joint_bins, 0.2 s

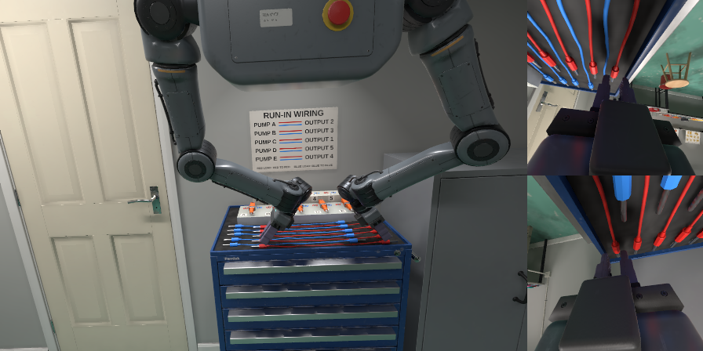R joints 4 36 -63 92 38 -93 -68, 293 -322 38, 3 -57 -82, 100 1 3, 21. L joints 20 6 -86 71 47 -107 -60, 294 86 39, 3 57 -82, -100 1 -3, 21. Torso joints 783. Base. Camera -547 59 463, 97 2 -23, 1 -100 -5

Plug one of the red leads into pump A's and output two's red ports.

126 122 133 119 126 133 127 56 124 124 134 119 126 136 127 56 128 128 128 128
